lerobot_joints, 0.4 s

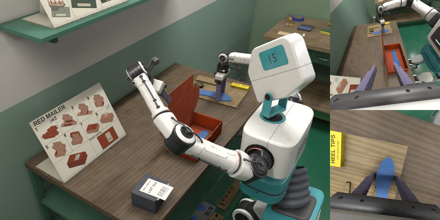R joints 118 59 -123 72 -74 86 2, 511 -472 23, 1 0 -100, -12 99 0, 75. L joints 129 37 -101 61 146 -94 127, 507 150 325, 2 -64 -76, -100 -3 0, 62. Torso joints 199. Base. Camera -224 1209 1106, 47 -69 -55, -83 -56 0
{"right_j1.pos": 117.6, "right_j2.pos": 58.9, "right_j3.pos": -122.5, "right_j4.pos": 71.9, "right_j5.pos": -74.1, "right_j6.pos": 86.1, "right_j7.pos": 1.7, "right_grip.pos": 59, "left_j1.pos": 129.1, "left_j2.pos": 37.2, "left_j3.pos": -101.0, "left_j4.pos": 60.7, "left_j5.pos": 146.3, "left_j6.pos": -94.1, "left_j7.pos": 127.0, "left_grip.pos": 48, "t1.pos": 198.6, "forward.pos": 0.0, "left.pos": 0.0, "turn_left.pos": 0.0}

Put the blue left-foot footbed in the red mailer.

{"right_j1.pos": 117.1, "right_j2.pos": 58.7, "right_j3.pos": -122.5, "right_j4.pos": 71.5, "right_j5.pos": -73.8, "right_j6.pos": 86.0, "right_j7.pos": 1.4, "right_grip.pos": 56, "left_j1.pos": 129.0, "left_j2.pos": 37.1, "left_j3.pos": -101.0, "left_j4.pos": 60.4, "left_j5.pos": 146.3, "left_j6.pos": -94.2, "left_j7.pos": 127.0, "left_grip.pos": 48, "t1.pos": 198.3, "forward.pos": -0.1, "left.pos": 0.0, "turn_left.pos": 0.0}
